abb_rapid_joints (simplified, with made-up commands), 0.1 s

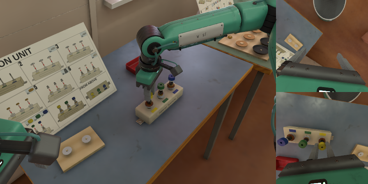R joints -1 101 -2 117 -82 82 -142, 434 -497 106, 0 0 -100, 20 98 1, 26. L joints 115 12 -88 86 -66 98 -104, 537 -40 306, 0 0 -100, 0 100 0, 110. Torso joints 579. Base. Camera 326 34 636, 20 -70 -69, -97 -24 -3
T_ROB_R: MoveAbsJ [-1.1,100.7,-1.8,117.3,-81.8,82.0,-141.8], v10, fine, tool0;
T_ROB_R: g_MoveTo 25.7;
T_ROB_L: MoveAbsJ [115.0,11.8,-88.4,86.1,-65.9,98.0,-103.7], v10, fine, tool0;
T_ROB_L: g_MoveTo 110.0;
Set_torso [579.1];
Set_base [0.0,0.0,0.0];

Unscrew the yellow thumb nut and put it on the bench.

T_ROB_R: MoveAbsJ [-1.4,100.3,-1.3,117.3,-82.4,82.5,-151.7], v20, fine, tool0;
T_ROB_R: g_MoveTo 38.7;
T_ROB_L: MoveAbsJ [115.0,11.9,-88.4,86.1,-65.9,98.0,-103.7], v10, fine, tool0;
